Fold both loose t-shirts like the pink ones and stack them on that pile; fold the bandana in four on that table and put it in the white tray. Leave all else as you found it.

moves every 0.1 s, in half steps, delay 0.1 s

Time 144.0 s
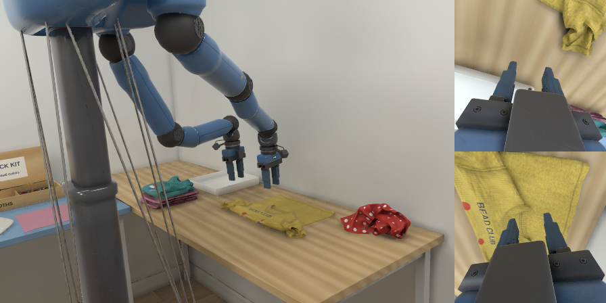C513 R534626648503600503569496572044e505523582 L500627685505600494431499428045e442564628

hold
hold
hold
hold
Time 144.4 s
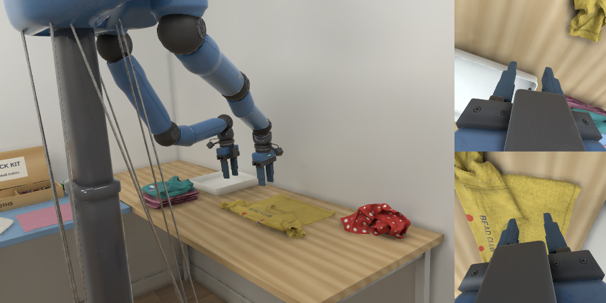C513 R531626652503600504567495574044e504523587 L496626688505600495432500426045e440564631

hold
hold
hold
hold
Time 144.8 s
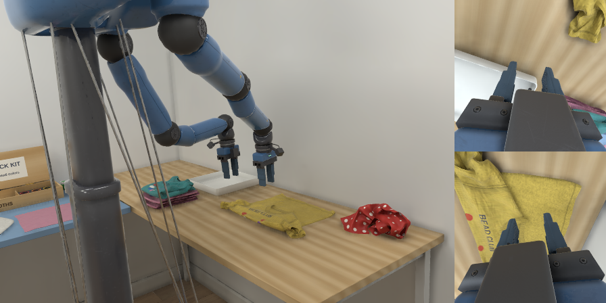C513 R531626652503600504567495574044e504523587 L496626688505600495432500426045e440565631

hold
hold
hold
R503502501500502500500
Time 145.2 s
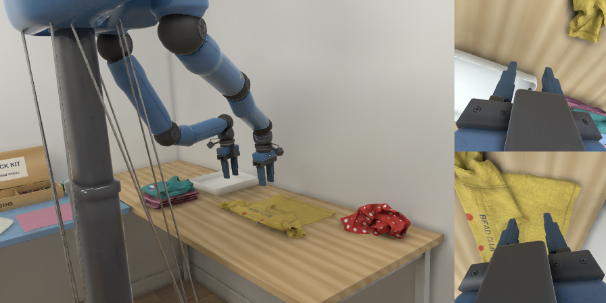C513 R531625652503600504567495574044e504523587 L496626688505600495432500426045e440564631

R507504496500504500500
R513506490500506500500
R520506486498510501500e506534478
R526510480498512501500e505550469
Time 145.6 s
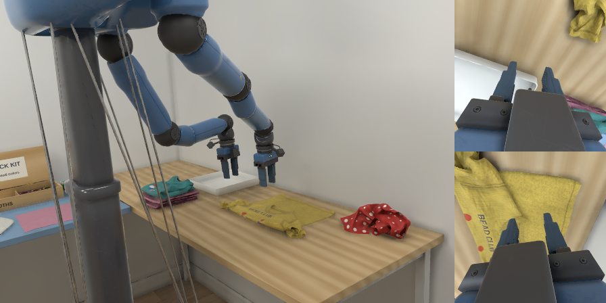C513 R532626651503600504569495572044e505524587 L496626688505600495432500426045e440564631

R530510476499514503500e507544465
R531510470499516503500e506546464
R530512464498518501500e505552458
R528510458498520501500e503554454
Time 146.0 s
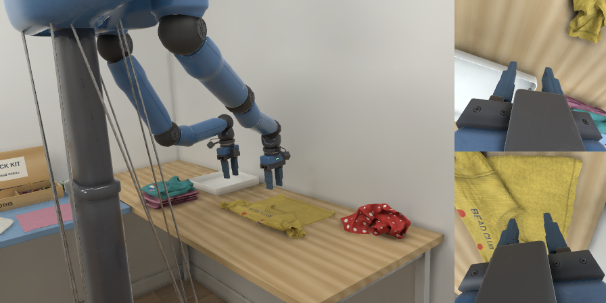C513 R539629646502600502577497564044e507535579 L496626688505600495432500426045e440565631

R530506452499520503500e501552451
R527504447499520503500
R524502442498520501500
R519500438498520501500
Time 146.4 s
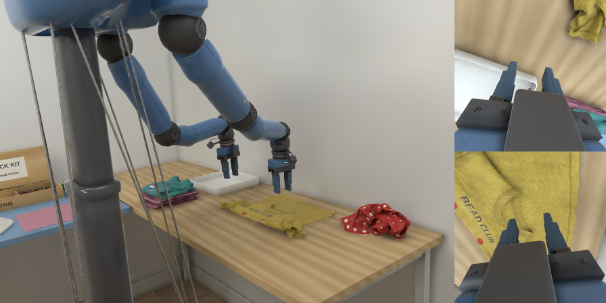C513 R545630635500600501586499551044e507547569 L496626688505600495432500426045e440565631

R514498438499520503500
R510494438499520503500
R507492440498518501500
R504492444497516502500
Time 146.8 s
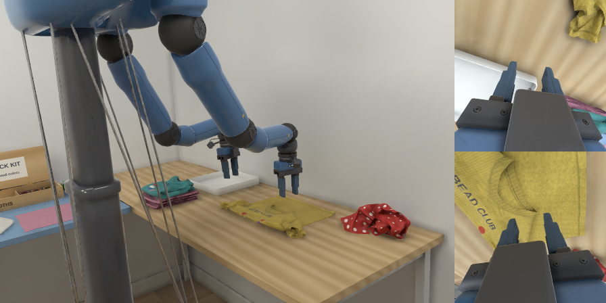C513 R549630622499600501593501538044e505557556 L496626688505600495432500426045e440565631

R500492449498514501500
R498492457498512501500
R497494464498510501500
R498494473498506501500
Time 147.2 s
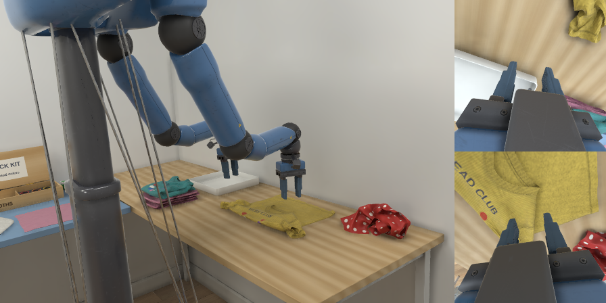C513 R549628611498600500596502527044e502564547 L496626688505600495432500426045e440565631

R497496483498504501500
R499498494
hold
hold
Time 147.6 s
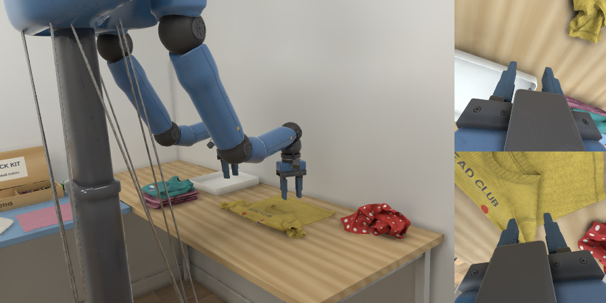C513 R549627606497600499597503523044e501565544 L496626688505600495432500426045e440565631

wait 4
R498498501
hold
hold
R500500500 L501500497
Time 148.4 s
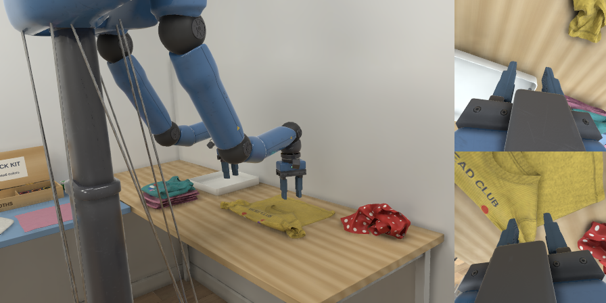C513 R549627607497600499597503524044e501565545 L496626688505600495432500426045e440565631

L510500482
R500500500 L521500464501498502500
R500502500 L530500445501496502500
R500506500 L539500433501496502500
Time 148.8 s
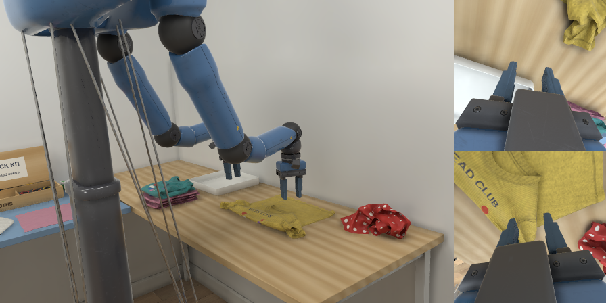C513 R549627607497600499597503524044e501565545 L499626683504600496433500425045e440565629

R500510500 L540504430500496504500
R499512498 L539504433500494504500
R500512500 L535506437502494503500
R500514500502500499500 L534508443501496502497
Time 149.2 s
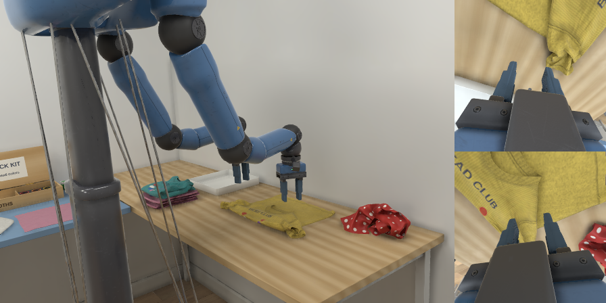C513 R549630607497600499597503524044e501565545 L508627667502600497436499423045e442567623

R500516500 L531510447499496503500
R499520498500500500497 L531510449499494503500
R500520500500500500497 L529512455501494502500
R500520500500500500497 L527516459502496503500
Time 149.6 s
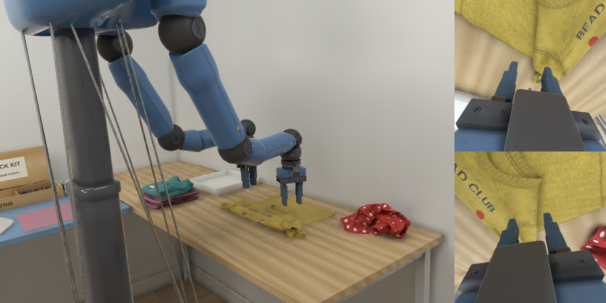C513 R549634607498600499597502524044e501565545 L515629656500600497439498420042e445567618

R500524500 L524526462
R500528500 L523534468
R500530500 L517544474
R500530500 L514550480
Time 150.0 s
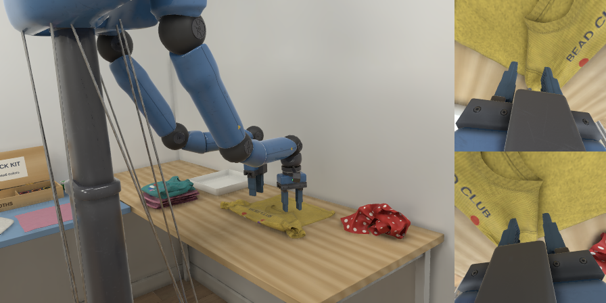C513 R549639607498600499597502524041e501564546 L520636648498600498440497420042e449565616

R499524498 L511542487
R500516500 L507528491
R500508500 L501514495
hold
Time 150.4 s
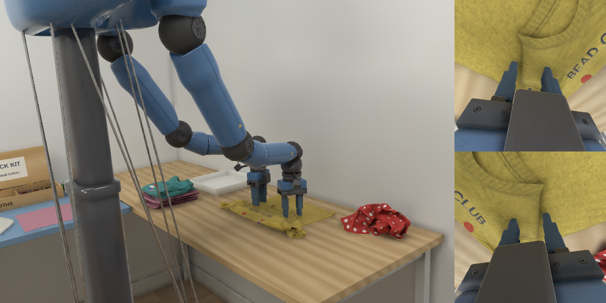C513 R549644607498600499597502524041e502564547 L522644645498600498440497420042e453564616

hold
hold
hold
hold
L499500503
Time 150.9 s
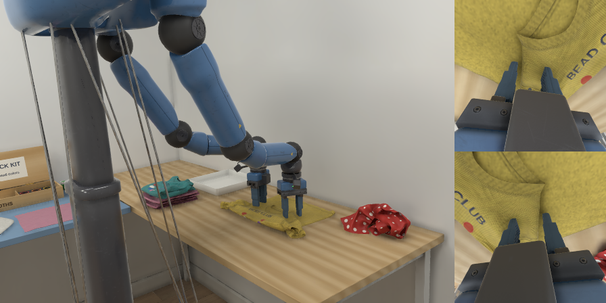C513 R549644607498600500597502524041e502564547 L522644645498600498440497420042e453564616

hold
hold
hold
R498502501 L500502500
R498506501 L500506500
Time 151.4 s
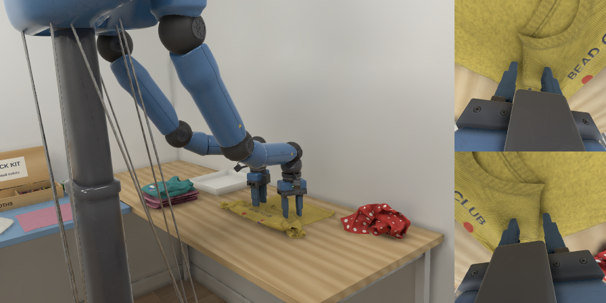C513 R549644607498600500597502524041e502564547 L522644646498600498440497420042e453564616

R500508500 L500508500
R500508500 L502508499
R500508500 L502508499500498500500
R500506500 L499506498
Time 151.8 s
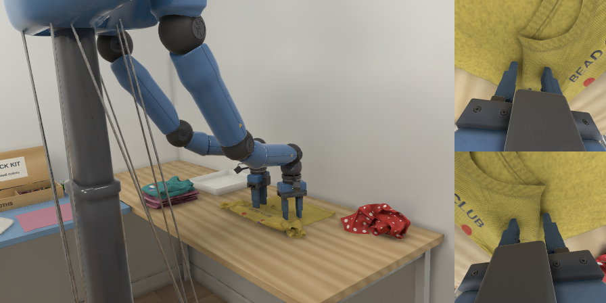C513 R549646607498600499597502524041e503563547 L522646646498600498441497420042e453563616

R500504500501500502500
hold
R500500500500500500500 L500500500
hold
hold
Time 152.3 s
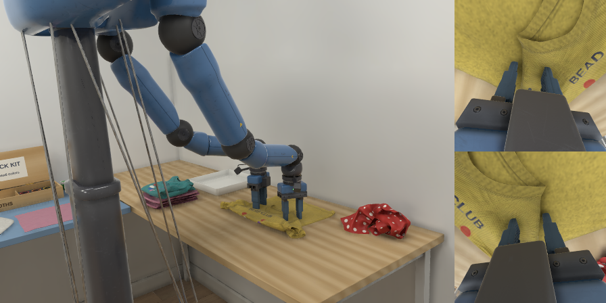C513 R549647607497600500597503524041e503563548 L522647646498600498441497419042e454563617

R497498499 L499500498
R495498499500500500492 L497500495500500500490
R492500498 L496500493500500500490
R492500498500500500489 L495500496500500500490
R495500499 L495498496
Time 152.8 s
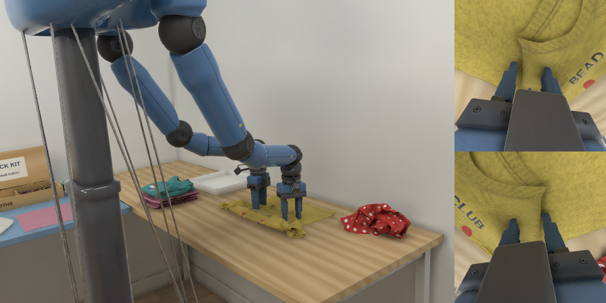C513 R548647607497600500597503524041e502563547 L522647645498600498441497419041e453564616

R495500499500500500490 L497498495500500500490
R495500499500500500490 L497500495500500500490
R495500499500500500497 L497500495500500500494
R495500499 L497500495
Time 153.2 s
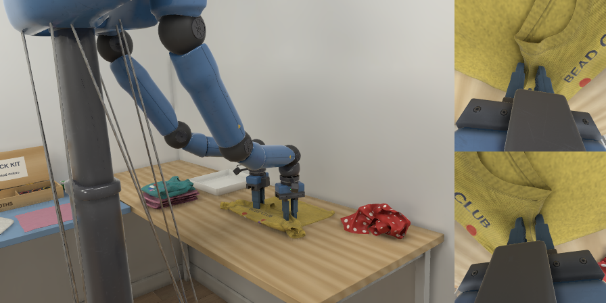C513 R546647607497600500597503524020e501564546 L521647644498600498441497419022e452564615

R494500497500500500492 L497500495500500500494
R494500497 L495500496
R495500499500500500497 L495500496500500500497
R495500499 L497500495
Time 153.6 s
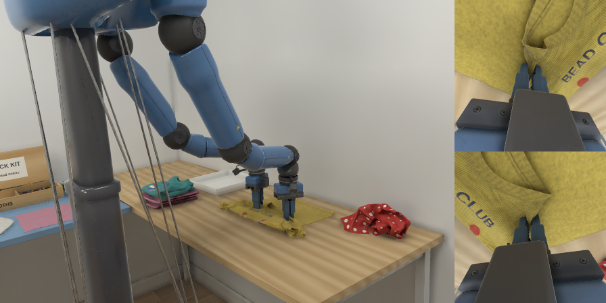C513 R545647606497600500597503524009e500565545 L520647643498600498441497419010e451565615

R495500499500500500504 L497500495500500500503
hold
hold
R500500500500500500495 L500500500500500500495
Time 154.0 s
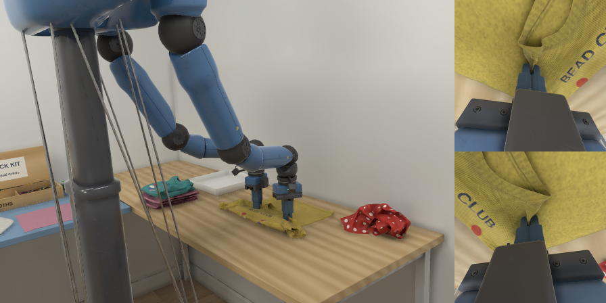C513 R544647606497600500597503524006e500565545 L520647642498600498441497419004e450566614

hold
hold
hold
hold
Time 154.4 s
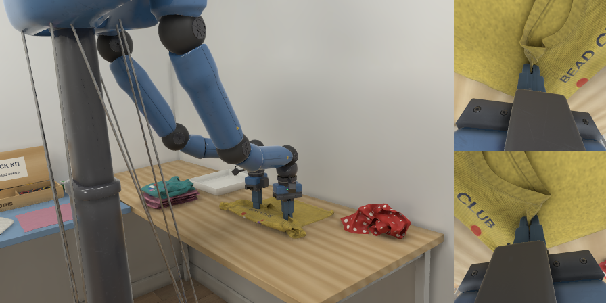C513 R544647606497600500597503524006e500565545 L520647642498600498441497419002e450566614

hold
hold
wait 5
R496494498 L495494496
R492486495 L491486493
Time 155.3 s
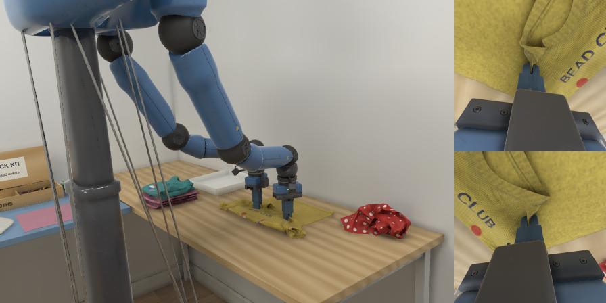C513 R544647606497600500597503524003e500565545 L520647642498600498441497419002e450566614

R488480491 L488480491
R484474489 L485474490
R484472489 L484472489500502500500
R484472489 L487472489
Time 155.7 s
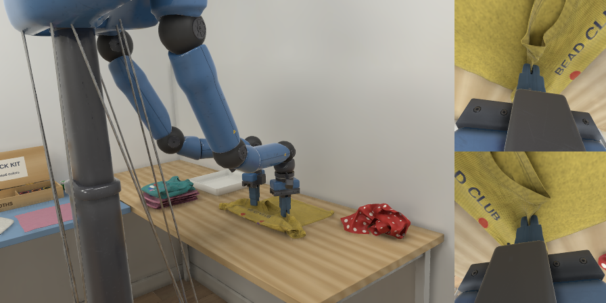C513 R541642604497600500597503524003e497567542 L517642640499600498441497419002e446568612

R485474490 L487474489
R488478491 L488478491
R491484493 L490484494
R494490497 L494488497
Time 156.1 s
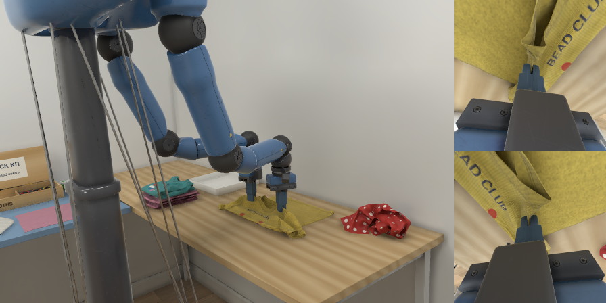C513 R539637602497600500597503524003e494570538 L514637638498600498440497420002e441570610

R497494499
hold
hold
hold
R494490494500496496500 L492490495502504496500
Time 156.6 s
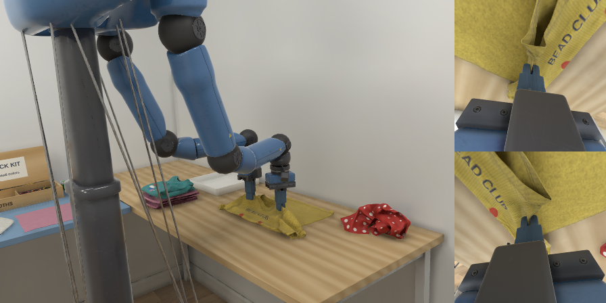C513 R538636602497600500597503524003e493570537 L514636637498600498440497420002e440570610

R487480489502490492500 L487478489506508494500
R479470484505482488500 L478470483509514492500
R474464480506478487500 L472464480510518489500
R471466478505476485500 L466466478512518488500
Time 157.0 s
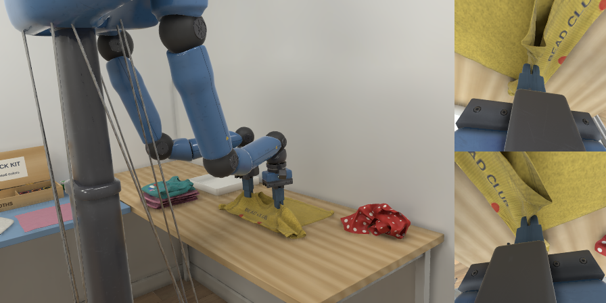C513 R536632600503600501595497531003e489572533 L511632636502600502436503424002e434572607

R470472476507476484500 L466472478512518488500
R471480478507476484500 L469480479512518488500
R471488478506478487500 L470488476512518488500
R471494478506480487500 L467494475510518489500
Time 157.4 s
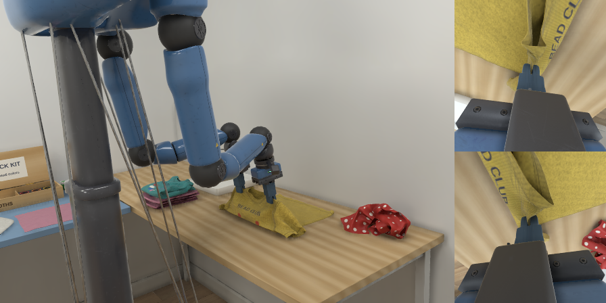C513 R529625595514599508587484547003e480575522 L504625631512599510427516434002e421575601

R470500476507482489500 L467500475508516490500
R465508476508482490500 L465508476507516491500
R464514475507484491500 L464514475506514490500
R464516475507484491500 L463518473506514490500
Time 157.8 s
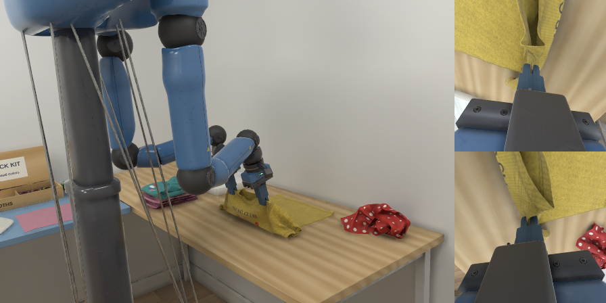C513 R522625589520597516577474558003e473576510 L496625625521597514420525445002e407576597

R464520475508486490500 L463520473506514490500
R465522476508486490500 L464522475506514490500
R467524475507484491500 L467524475506514490500
R470526476506486494500 L468524477505512492500
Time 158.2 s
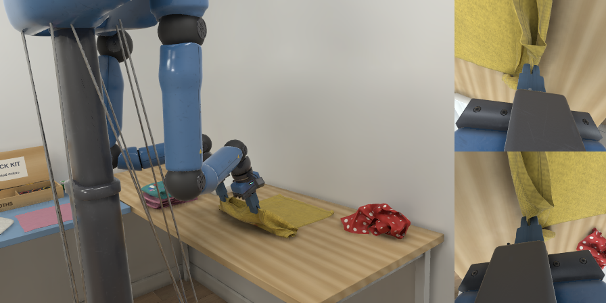C513 R514630584525594524568466565003e468575497 L488630619530594516417534455002e392574594

R472528480505490497500 L469528479503510494500
R473532481503490498500 L472532480502508496500
R473534481503490498500 L473534481501508497500
R476532484503492498500 L476532484501508497500
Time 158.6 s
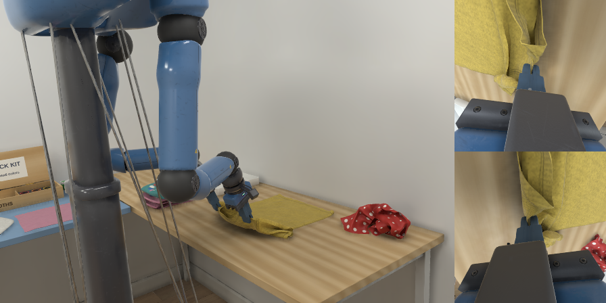C513 R508636579526592529561461569003e465573487 L481636614536592516416539463002e382571594

R480530486502492499500 L480530486501506497500
R487524489 L487524489501504497500
R491518493502496499500 L491518493
R496508498 L496508498500502500500
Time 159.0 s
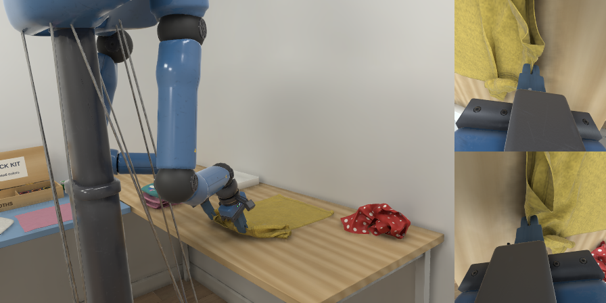C513 R503643576525591532557460572003e465571483 L477643611538591515415541467002e377570594

R499502498
hold
hold
hold
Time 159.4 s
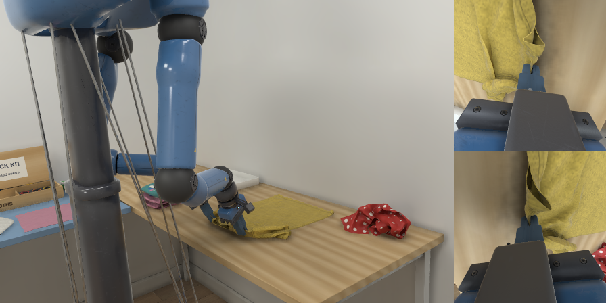C513 R503644576525591533556459572003e465571482 L476644611538591514415541468002e377569594

hold
hold
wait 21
R496500498497500502500 L496502498499500503500
R492502495491500505500 L492502495498500508500
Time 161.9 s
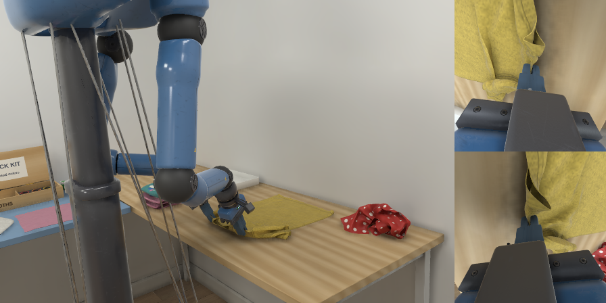C513 R503644575525591532556459572003e465571482 L476644611538591514415541468002e377569594

R490504494488500507500 L491504493495500512500
R489504493487498510500 L489504493495500515500
R488504491487498510500 L486504492496500516500
R489504490489500509500 L488502491495502515500
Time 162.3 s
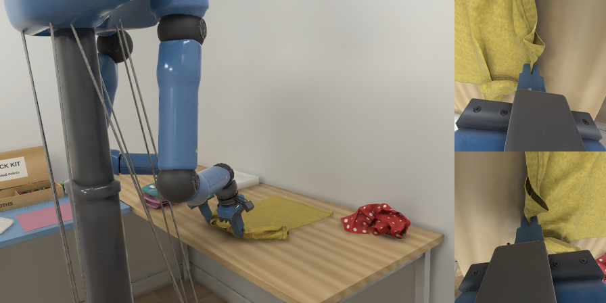C513 R500645574519595525558469576003e466572485 L474645609529595511411531466002e379570595

R491502493490500506500 L491502493496502509500
R495502496493500504500 L494502497497500506500
hold
R499500498
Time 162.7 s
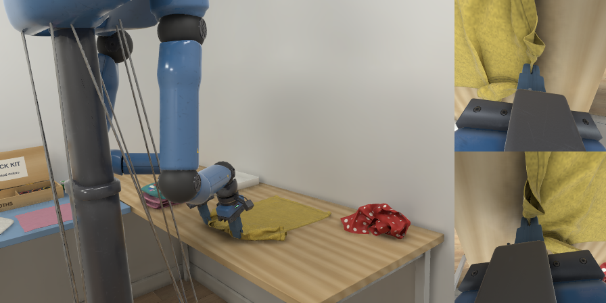C513 R499645573515597519559476577003e466572487 L472645608523597508409524466002e381571595

hold
hold
R500500500500500500513 L500500500500500500513
hold
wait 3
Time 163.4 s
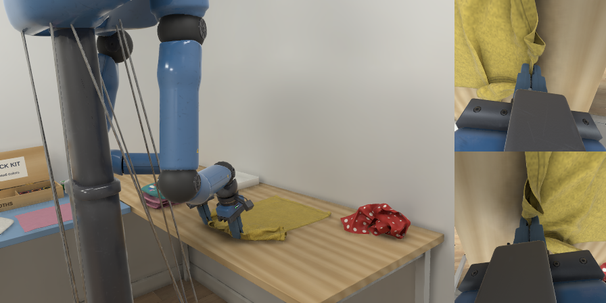C513 R499645573515597519559476577013e466572487 L472645608523597508409524466014e381571595

hold
hold
hold
hold
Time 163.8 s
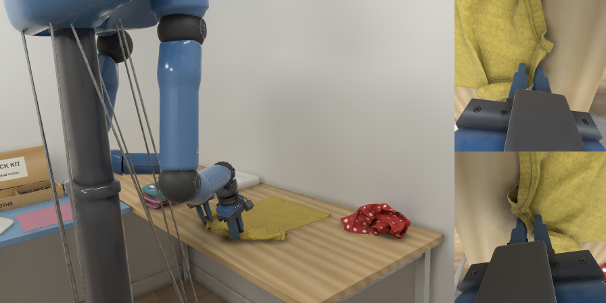C513 R499645573515597519559476577016e466572487 L472645608523597508409524466015e381571595

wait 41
R500500500498500501503 L500500500501500502503
R496502498495500503500 L496502498499500505500
R494502494491500508506 L492504495495500512506
R489502486487500513500 L485504495494500517500
R483502480483500515500 L476502491492500521500
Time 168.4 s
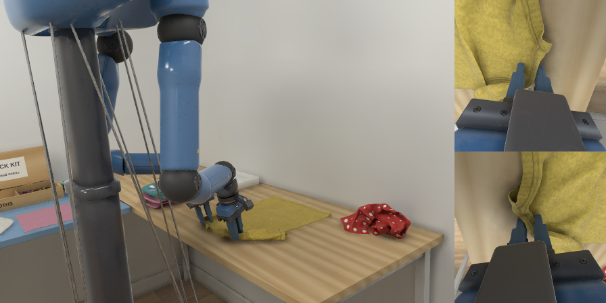C513 R498646572512598515560481578021e467573488 L471646608518598507408519466021e383572595

R476502470486500511500 L464502486494500517500
R470500464491500508503 L458500483496498509503
R470496462495502503500 L455494483499498505500
R475488466498504501505 L460488487499496503506
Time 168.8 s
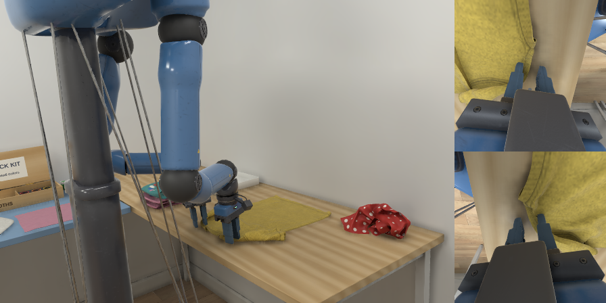C513 R493646566504600505561494579025e467573488 L464646605506600503407507465024e383571595

R484476470498506501500 L466476494498492501500
R495466475500508500500 L474466504498492501500
R504464479500510500500 L483464510500492500500
R510468482500510500503 L486468515502492499500
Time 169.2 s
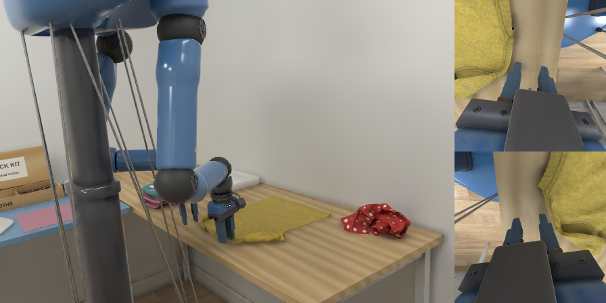C513 R490641559504600504564495576030e465571481 L457641604505600502408505460030e376569594

R515470482500508500500 L488470519502492499500
R517470481502508499500 L489470521500492500504
R519470482502510499500 L491470524500492500500
R522470482499510498500 L492470526502494499505
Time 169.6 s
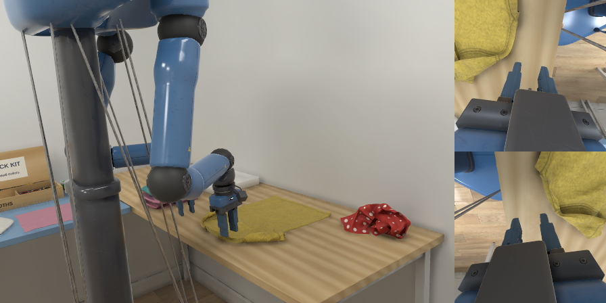C513 R493634555504600505569494572033e461569478 L454634608505600503411506455030e373567590

R524472481499508498500 L494470529502494499500
R529472483502508499504 L493472532502492499507
R534472482502508499500 L497472534502492499500
R537472485499508498505 L499474538500492500500
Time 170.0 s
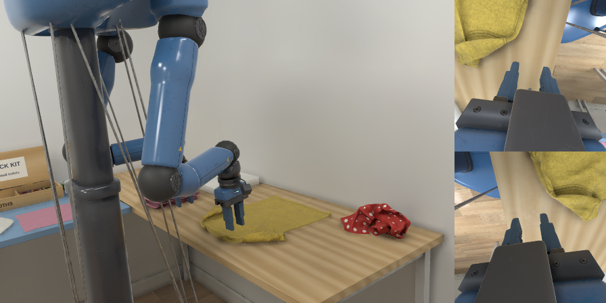C513 R498628551505600505574493567033e456568478 L452628614506600504414507450037e373567585

R543474486499508498500 L503474545500492500500
R547476489501510497506 L507474547502492499500
R547478489501508497500 L509478546502494499500
R544482492500506500500 L509482543502494499503
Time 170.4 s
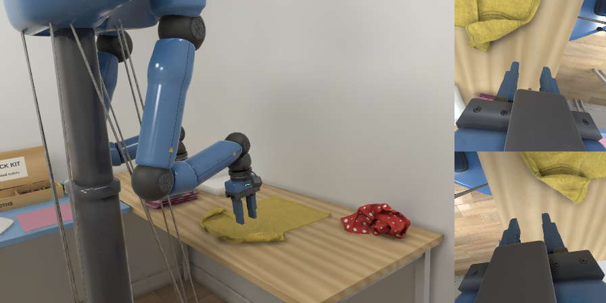C513 R507622548506600505578492561039e451569485 L453622623507600505417508445037e380569580

R536486495500506500500 L509486534
R526490496 L507490524500498500500
R513494499 L504494514
hold
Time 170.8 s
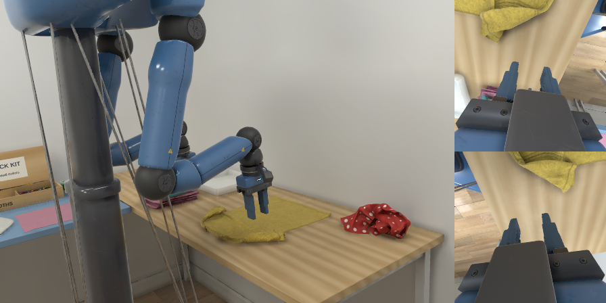C513 R515619546507600505581492558039e452571491 L455619631507600505419509442040e387571580

L500500500
hold
hold
hold
